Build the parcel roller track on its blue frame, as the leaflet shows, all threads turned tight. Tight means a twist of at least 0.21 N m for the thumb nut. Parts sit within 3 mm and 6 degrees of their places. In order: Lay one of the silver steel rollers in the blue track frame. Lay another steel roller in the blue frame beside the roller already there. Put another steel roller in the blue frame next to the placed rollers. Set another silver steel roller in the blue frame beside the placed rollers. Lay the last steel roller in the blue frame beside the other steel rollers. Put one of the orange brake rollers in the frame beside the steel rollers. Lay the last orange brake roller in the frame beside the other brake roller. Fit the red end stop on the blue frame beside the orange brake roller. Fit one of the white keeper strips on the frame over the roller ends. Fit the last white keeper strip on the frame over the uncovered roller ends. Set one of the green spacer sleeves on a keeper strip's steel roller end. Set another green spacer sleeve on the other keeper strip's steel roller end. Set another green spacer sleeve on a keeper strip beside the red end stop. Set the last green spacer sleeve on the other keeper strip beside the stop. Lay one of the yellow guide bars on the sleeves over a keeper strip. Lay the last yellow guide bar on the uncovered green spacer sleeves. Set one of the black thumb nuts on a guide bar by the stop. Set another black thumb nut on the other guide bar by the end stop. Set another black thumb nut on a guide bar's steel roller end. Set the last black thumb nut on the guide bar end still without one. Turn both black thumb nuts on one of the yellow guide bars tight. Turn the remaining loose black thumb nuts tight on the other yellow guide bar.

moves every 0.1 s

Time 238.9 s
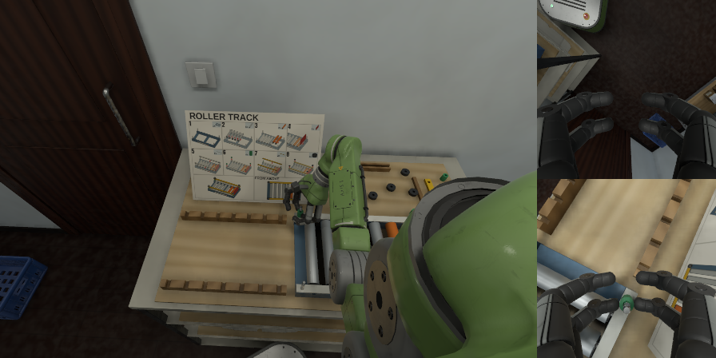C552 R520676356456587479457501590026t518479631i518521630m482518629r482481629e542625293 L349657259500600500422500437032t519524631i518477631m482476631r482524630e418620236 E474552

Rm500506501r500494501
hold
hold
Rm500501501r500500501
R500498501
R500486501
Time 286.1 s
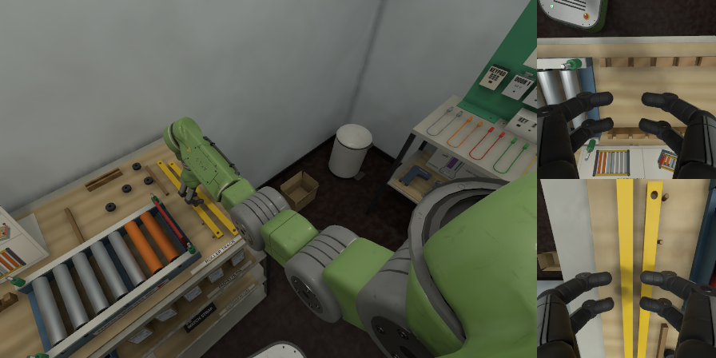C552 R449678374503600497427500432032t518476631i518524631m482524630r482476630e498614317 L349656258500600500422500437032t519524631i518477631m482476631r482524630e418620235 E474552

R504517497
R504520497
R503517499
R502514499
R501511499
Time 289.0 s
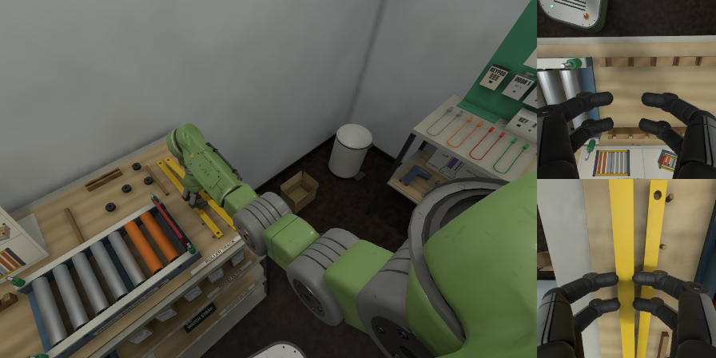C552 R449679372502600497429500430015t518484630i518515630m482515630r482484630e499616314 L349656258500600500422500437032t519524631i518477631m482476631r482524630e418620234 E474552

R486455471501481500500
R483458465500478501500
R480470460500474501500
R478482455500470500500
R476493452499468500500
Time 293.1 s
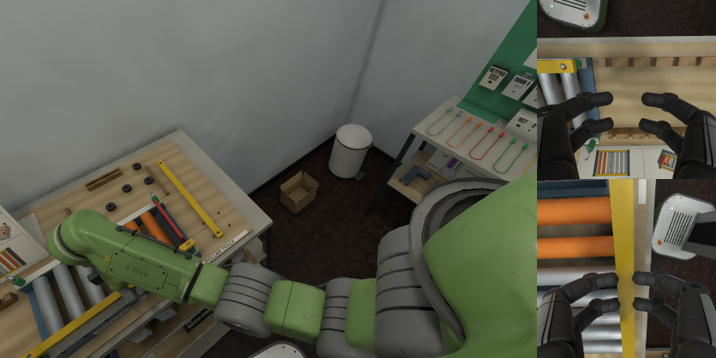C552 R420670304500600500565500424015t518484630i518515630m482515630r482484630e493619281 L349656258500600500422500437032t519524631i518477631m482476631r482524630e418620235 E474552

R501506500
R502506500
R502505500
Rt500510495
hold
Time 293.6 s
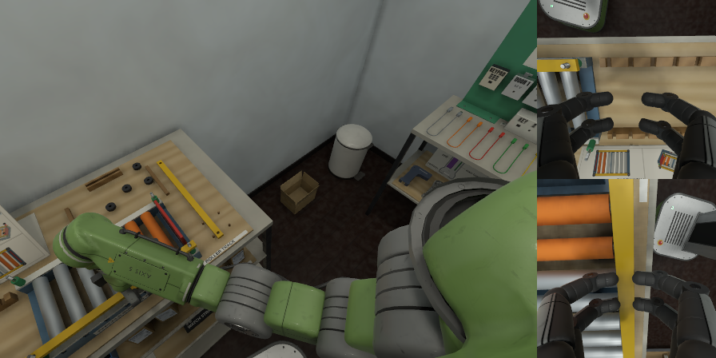C552 R420673304500600500565500424015t518484630i518515630m482515630r482484630e494621281 L349656258500600500422500437032t519524631i518477631m482476631r482524630e418620235 E474552

hold
Rt500505497i500490495m500490495r500510495
Rt500500499i500499500m500499500r500501500
Rt500499500i500501500m500501500r500499500
Rt500499500i500502500m500502500r500499500
Rt500498500i500502500m500502500r500498500
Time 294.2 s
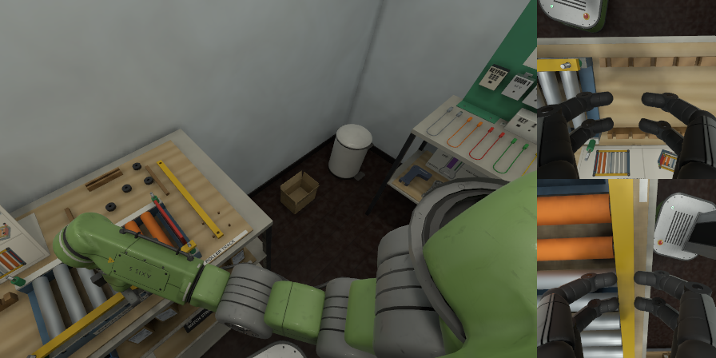C552 R420673304500600499565500424019t518482630i518517631m482517630r482482630e494621281 L349656258500600500422500437032t519524631i518477631m482476631r482524630e418620235 E474552

Rt500497500i500502500m500502500r500498500
Rt500494500i500507500m500506500r500494500
Rm500506500
hold
hold
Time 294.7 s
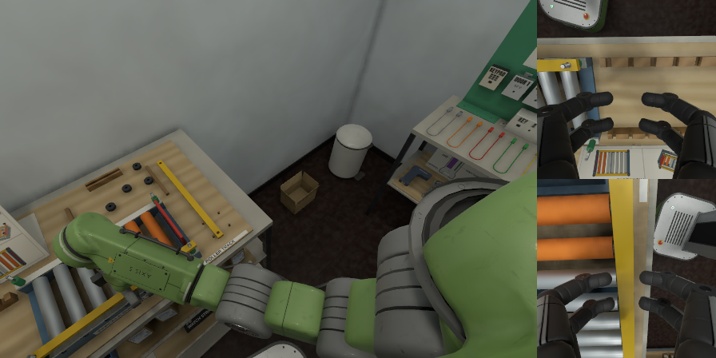C552 R420673304500600499565500424031t518476630i518523631m482523631r482477630e494621281 L349656258500600500422500437032t519524631i518477631m482476631r482524630e418620235 E474552

hold
hold
R502492501500501500500
R504479504500504500500
R512475515500513500500
R522484532500527500500
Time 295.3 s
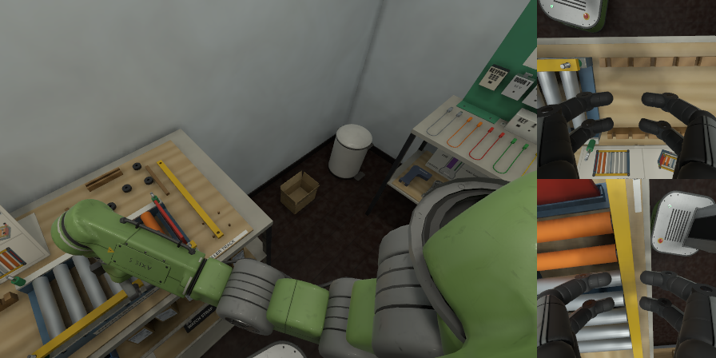C552 R422666307499600500559500419032t518476630i518524631m482524631r482476630e494619283 L349656258500600500422500437032t519524631i518477631m482476631r482524630e418620235 E474552

R529493544500537500500
R532497548500541500500
R532497548500541499500
R532497547500541499500e510500518
R531499547501541499500e510499518
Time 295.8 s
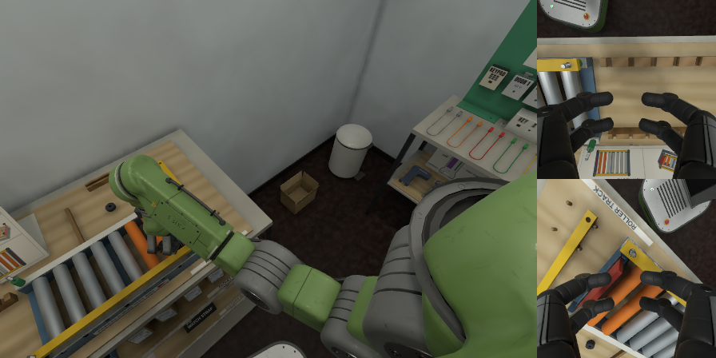C552 R439664334499600500483499402032t518476630i518524631m482524631r482476630e501621291 L349656258500600500422500437032t519524631i518477631m482476631r482524630e418620235 E474552

R532502547501541499500
R530508544501538499500
R526516539501534500500
R521520531500527500500
R516516522500519500500
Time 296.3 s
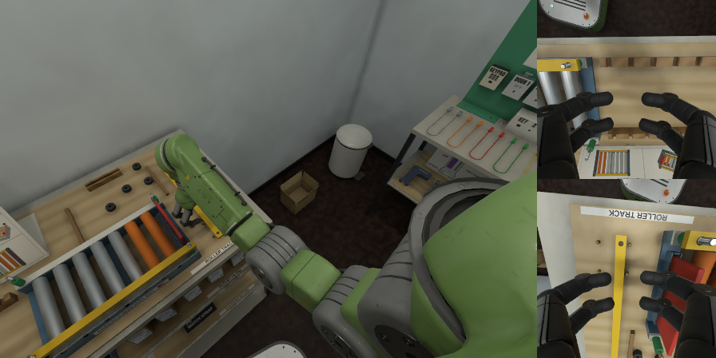C552 R452671354500600500430500429032t518476630i518524631m482524631r482476630e505624300 L349656258500600500422500437032t519524631i518477631m482476631r482524630e418620235 E474552

R510510513501511500500
R505504504501505500500
hold
hold
hold
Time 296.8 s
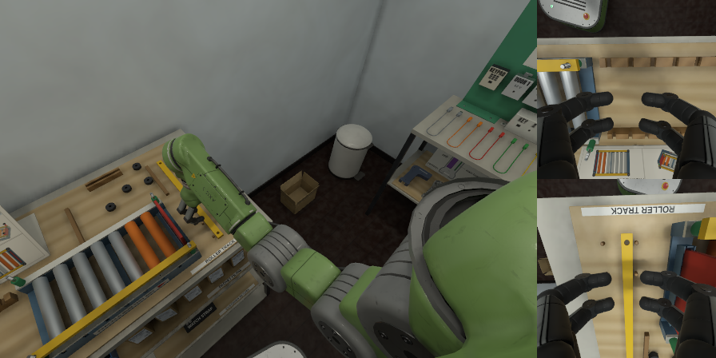C552 R453673356500600500425500434032t518476630i518524631m482524631r482476630e506625302 L349656258500600500422500437032t519524631i518477631m482476631r482524630e418620235 E474552

B503501500
B512503500
B524506501
B535510501
R497503504 B543512501
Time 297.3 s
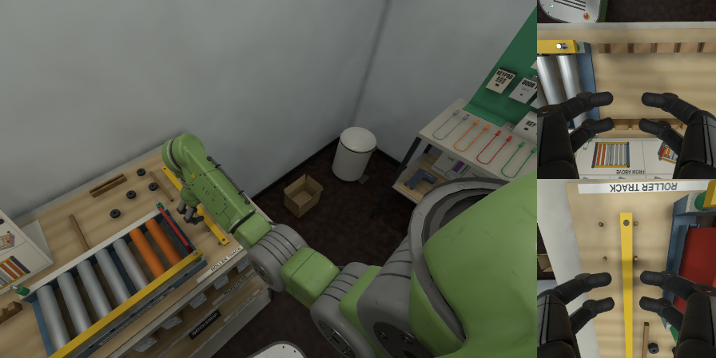C552 R452672357500600501425500434032t518476630i518524631m482524631r482476630e506625302 L348655259499600500422500437032t519524631i518477631m482476631r482524630e417620235 E474552

B547513501
B547512501
B542511501
B533509501
B521506501
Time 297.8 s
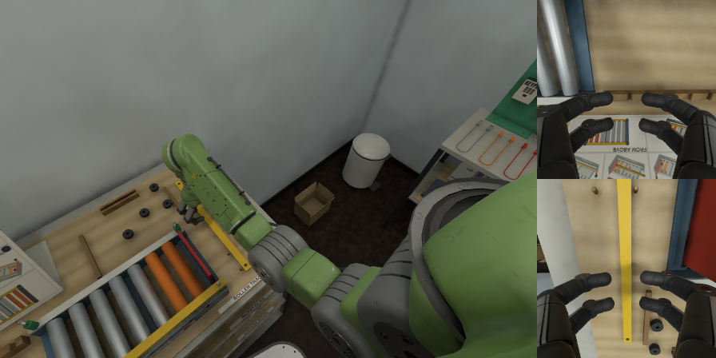C552 R454673355501600500425500434032t518476630i518524631m482524631r482476630e508625299 L350656257500600499422500437032t519524631i518477631m482476631r482524630e420620232 E474552

hold
hold
hold
hold
hold
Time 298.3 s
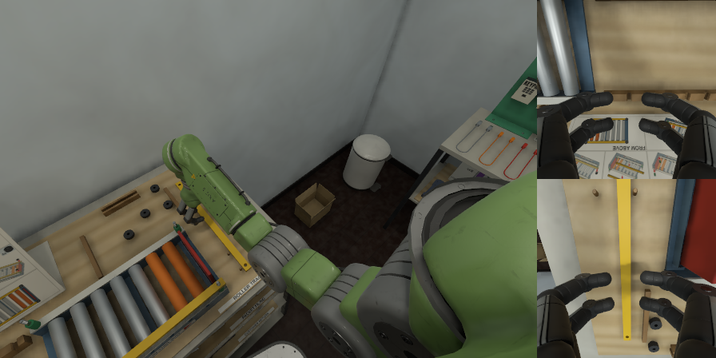C552 R453673357500600500425500434032t518476630i518524631m482524631r482476630e505625303 L349655258500600500422500437032t519524631i518477631m482476631r482524630e417620236 E474552

hold
hold
hold
hold
hold
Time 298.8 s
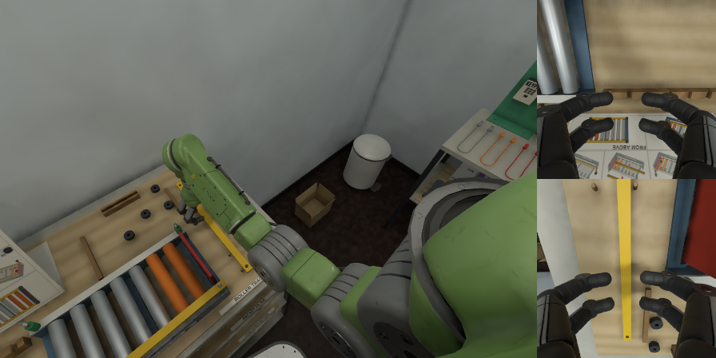C552 R453673356500600500425500434032t518476630i518524631m482524631r482476630e507625301 L349656258500600500422500437032t519524631i518477631m482476631r482524630e418620234 E474552

hold
R501508500
R501516500
R502517499
R503512499500501501500
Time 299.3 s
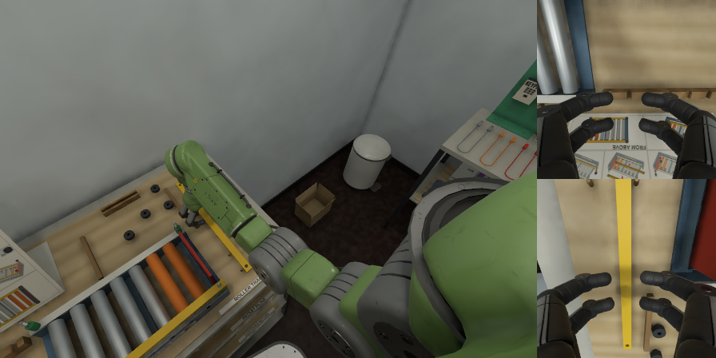C552 R454679356500600500425500434032t518476630i518524631m482524631r482476630e507626301 L349656258500600500422500437032t519524631i518477631m482476631r482524630e418620235 E474552

R503507498
hold
hold
R501499500
hold
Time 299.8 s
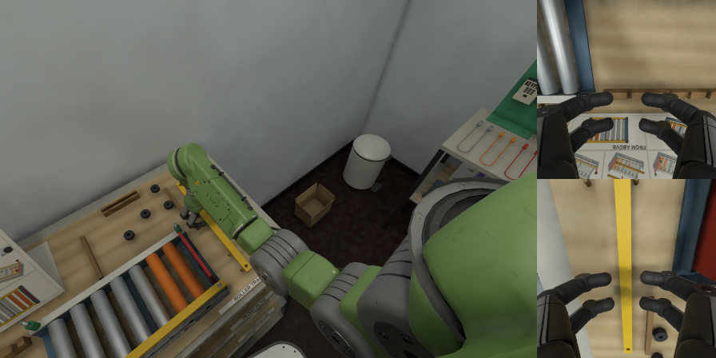C552 R454680356500600500424500435032t518476630i518524631m482524631r482476630e507628301 L349656258500600500422500437032t519524631i518477631m482476631r482524630e417620235 E474552

hold
R501499500
hold
R501499500
hold
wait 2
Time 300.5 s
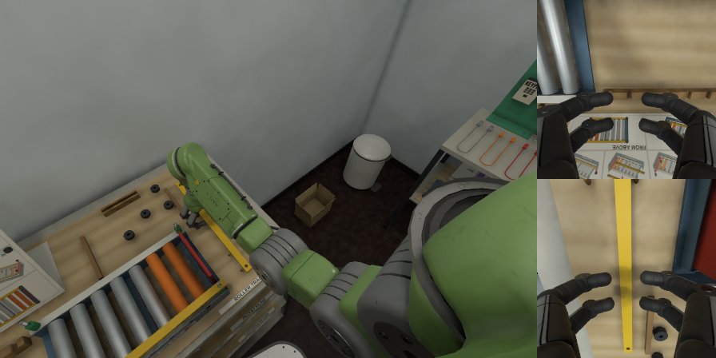C552 R453680356500600500424500435032t518476630i518524631m482524631r482476630e507627301 L349656258500600500422500437032t519524631i518477631m482476631r482524630e418620235 E474552

R502508500
R503517500
R503521499
R503520499
R502517499
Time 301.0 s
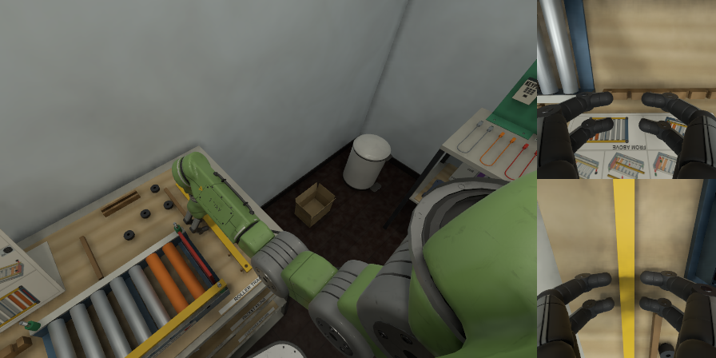C552 R454689356500600500424500435032t518476630i518524631m482524631r482476630e508630300 L349656258500600500422500437032t519524631i518477631m482476631r482524630e418620235 E474552

R502512500
R501505500
hold
R501499499
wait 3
Rt501505501i500495500m500495500r500505500
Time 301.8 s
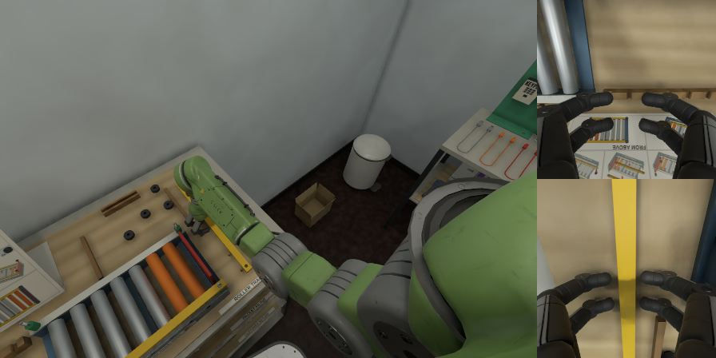C552 R454691356500600500424500435032t518476630i518524631m482524631r482476630e508630300 L349656258500600500422500437032t519524631i518477631m482476631r482524630e418620235 E474552

hold
Rt500505500i500495500m500495500r500505500
Rt500503500i500495500m500495500r500505500
Rt500502500i500495500m500495500r500505500
Rt500502500i500495500m500495500r500505500
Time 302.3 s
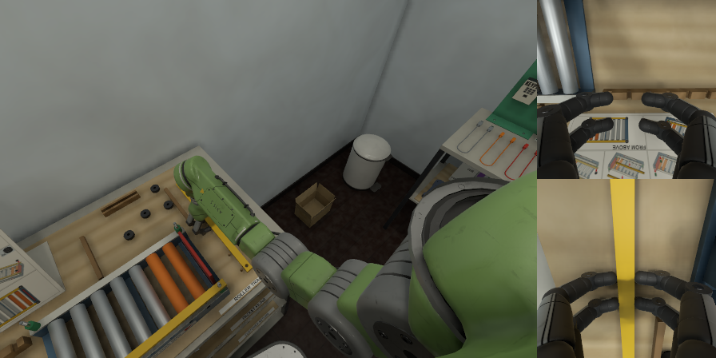C552 R454691356500600500424500435018t519482631i518516631m482516631r482483631e508630300 L349656258500600500422500437032t519524631i518477631m482476631r482524630e418620235 E474552

Rt500503500i500499500m500500499r500500499
Rt500499499i500499499m500499499r500501499
Rt500504497i500492495m500491495r500509495
Rt500508495i500484491m500484492r500516492
Rt500512493i500481488m500480488r500520488
Ri500482490m500481490r500519489
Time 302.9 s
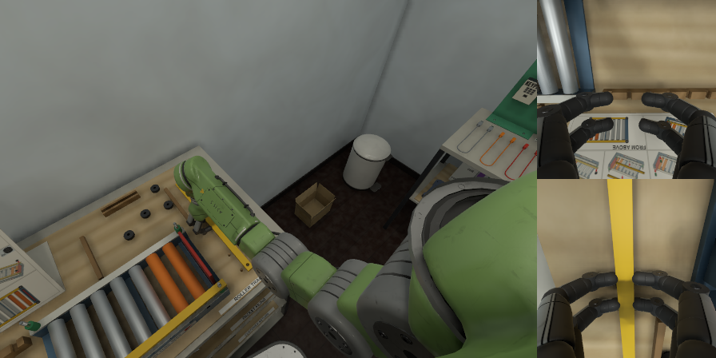C552 R454691356500600500424500435015t519483630i518514630m482515630r482484630e508631300 L349656258500600500422500437032t519524631i518477631m482476631r482524630e418620235 E474552

Rt500511494
hold
Rm500482489r500520489
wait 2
R501487500
R500473499500499500500
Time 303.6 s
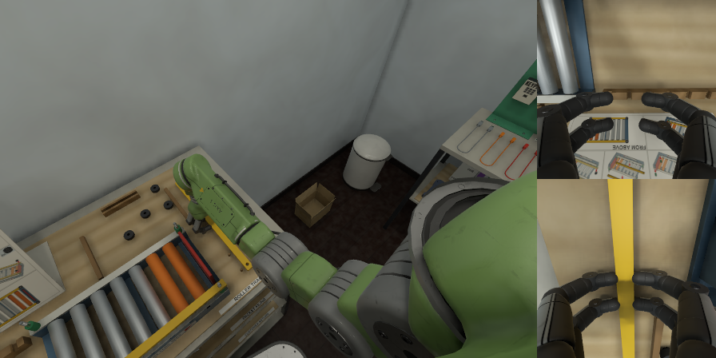C552 R454690356500600500424500435015t519483630i518514630m482515630r482484630e508630300 L349656258500600500422500437032t519524631i518477631m482476631r482524630e418620235 E474552

R496459494500495500500
R490452488500489499500
R483451482500484499500
R477456477500479500500
R471471470499473500500
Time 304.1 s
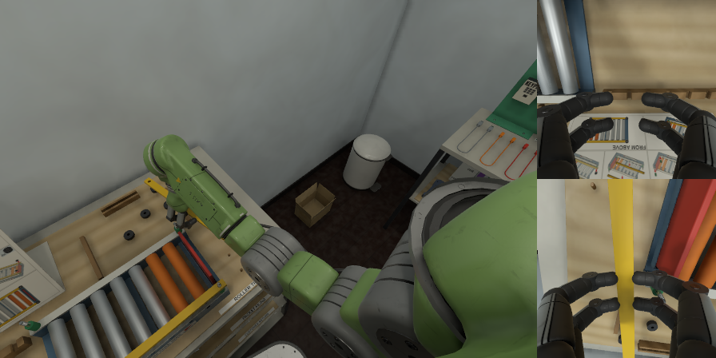C552 R445665348500600501445500417015t519484630i518514630m482515630r482484630e503623299 L349656258500600500422500437032t519524631i518477631m482476631r482524630e418620235 E474552

R465484464499468500500
R463494462500466500500
R462496462500466500500
R463498461500466500500
R463497462500465501500
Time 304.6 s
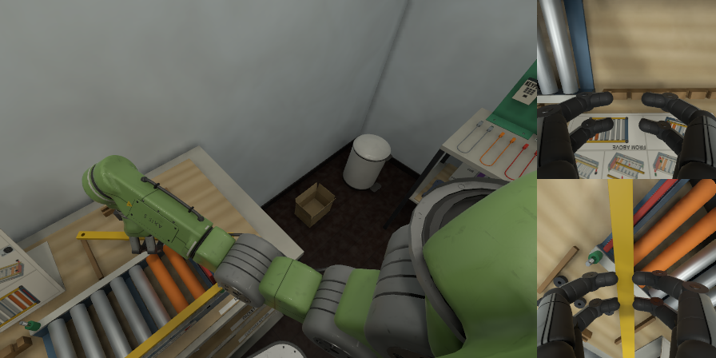C552 R425663328501600500504500400015t519484630i518514630m482515630r482484630e493617293 L349656258500600500422500437032t519524631i518477631m482476631r482524630e418620235 E474552

R463498462499465501500
R463497462499466501500
R465498464500468501500
R468499467500471501500
R476501474500478501500
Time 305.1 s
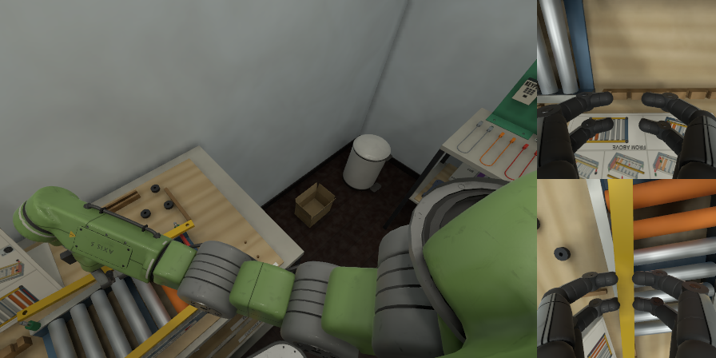C552 R408663311501600500555500416015t519484630i518514630m482515630r482484630e480610287 L349656258500600500422500437032t519524631i518477631m482476631r482524630e418620235 E474552

R485503483500485501500
R494502492500493501500
R500500498500498501500
hold
R502499500
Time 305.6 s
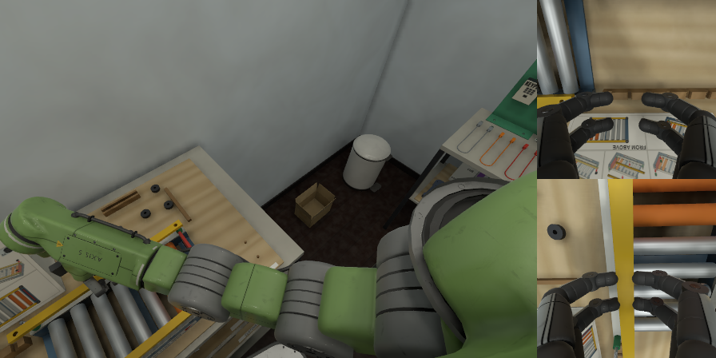C552 R403664307500600500566500425015t519484630i518514630m482515630r482484630e477608285 L349656258500600500422500437032t519524631i518477631m482476631r482524630e418620235 E474552

R500499501
R497500505
R494501510499501500500
R494502512499502500500
R494501512
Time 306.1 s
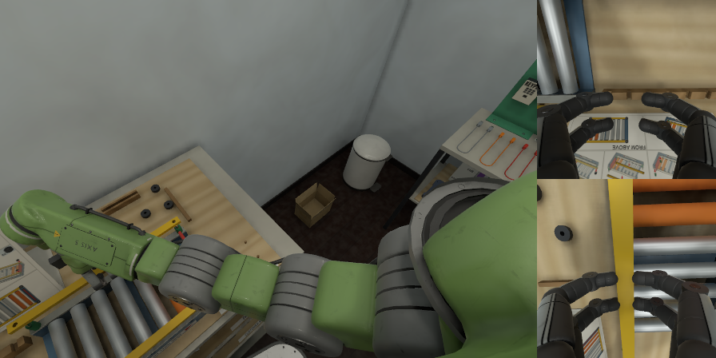C552 R400665311500600499565499424015t519484630i518514630m482515630r482484630e475606288 L349656258500600500422500437032t519524631i518477631m482476631r482524630e418620235 E474552

R497500507500501501500
hold
R503499499
hold
hold
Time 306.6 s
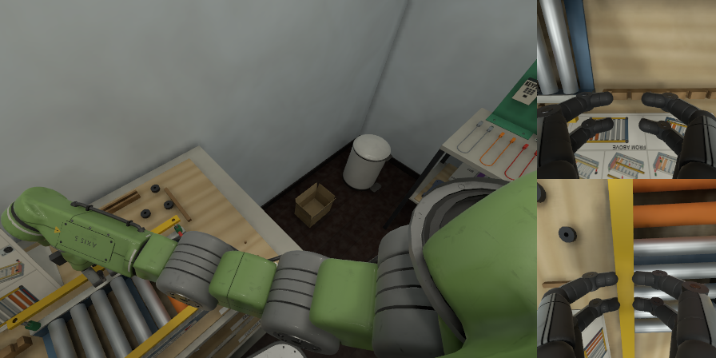C552 R400665312500600499564500423015t519484630i518514630m482515630r482484630e474605289 L349656258500600500422500437032t519524631i518477631m482476631r482524630e418620235 E474552

R502500499
R502500499501499500500
hold
hold
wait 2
R502499498
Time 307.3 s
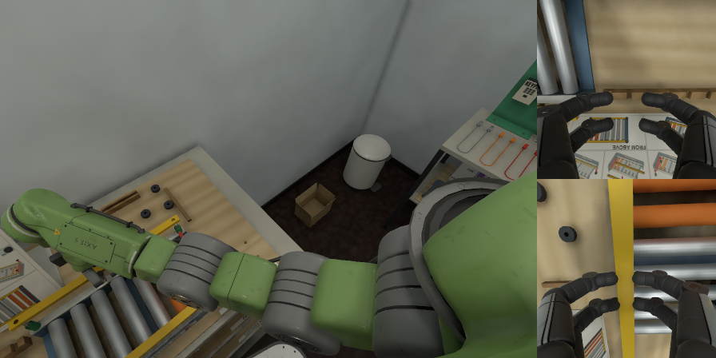C552 R400665312500600500565500424015t519484630i518514630m482515630r482484630e474605288 L349656258500600500422500437032t519524631i518477631m482476631r482524630e418620235 E474552

R502498498
hold
hold
hold
R501499500
R501499501499500500500
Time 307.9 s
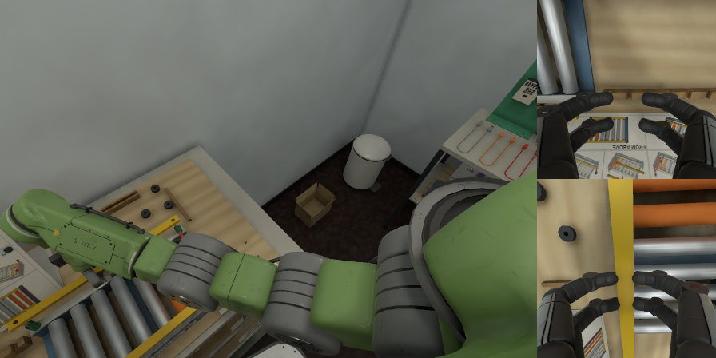C552 R400665312500600500565500424015t519484630i518514630m482515630r482484630e474605288 L349656258500600500422500437032t519524631i518477631m482476631r482524630e418620235 E474552

hold
hold
hold
hold
R502501499
R502504500
